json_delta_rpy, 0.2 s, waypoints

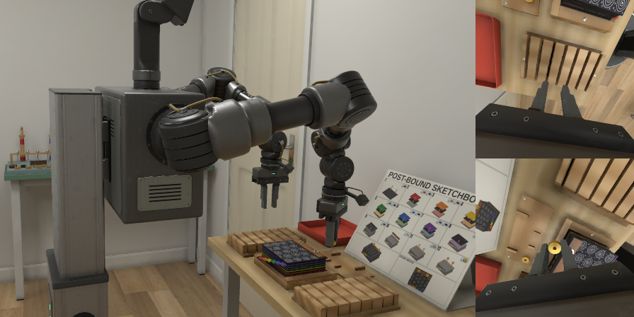R 556 -69 95, 0 1 -100, -80 -60 -1, 24. L 510 217 128, 0 0 -100, -100 1 0, 26. Base. Camera -238 -1144 544, 41 89 -17, 91 -41 3

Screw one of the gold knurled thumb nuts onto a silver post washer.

{"right": {"position": {"x": -23.6, "y": 3.3, "z": -0.2}, "rotation": {"roll": -0.3, "pitch": 0.4, "yaw": 20.5}, "grip": 0.13}, "left": {"position": {"x": 0.0, "y": 0.1, "z": 0.0}}}
